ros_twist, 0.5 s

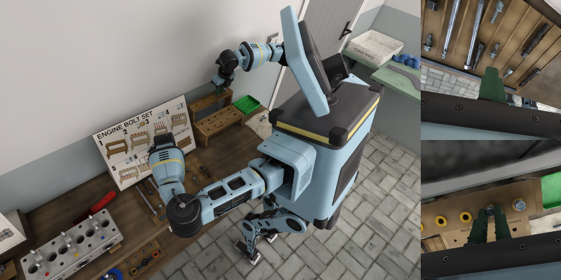R 547 -36 207, 19 -3 -98, -11 -99 0, 13. L 366 408 100, -15 -11 -98, 15 -98 8, 0. Base. Camera -87 753 1002, 42 -50 -76, -71 -70 7

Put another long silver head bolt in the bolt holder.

right_twist: {linear: {x: 0.002, y: 0.000, z: -0.008}, angular: {x: 0.00, y: 0.00, z: 0.00}}
right_gripper: {position: 0.000}
left_twist: {linear: {x: 0.025, y: 0.040, z: -0.056}, angular: {x: 0.11, y: -0.19, z: -0.11}}
left_gripper: {position: 0.020}
cmd_vel: {linear: {x: 0.000, y: 0.000}, angular: {z: 0.000}}
